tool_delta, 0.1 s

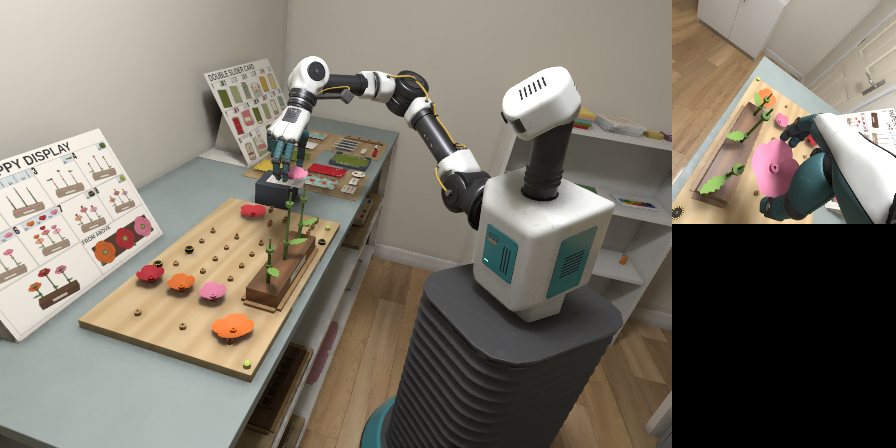R -63 370 903, 0 100 0, -37 0 -93, 75, tips 15 2 124, 24 92 125, 6 92 125, -10 40 64, -21 39 58. Base. Camera 618, 6 49 87, 99 -11 0

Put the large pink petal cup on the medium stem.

R504498502500499500498t500501500i500499500m500499500r500500500l500500500 B500500500
